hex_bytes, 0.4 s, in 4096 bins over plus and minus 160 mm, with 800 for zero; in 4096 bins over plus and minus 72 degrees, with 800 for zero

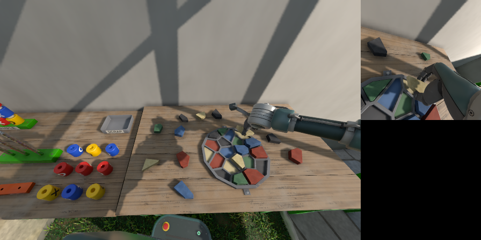R 327 489 370, -1 100 0, 64 1 77, 29, tips 15 25 124, 23 67 125, 6 70 125, -10 43 56, -22 42 51. Base. Camera 549, 0 74 67, 100 0 0

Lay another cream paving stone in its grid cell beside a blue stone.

7ED8118108007FD813DB8800800800800800800800800800800800800800800800800800800
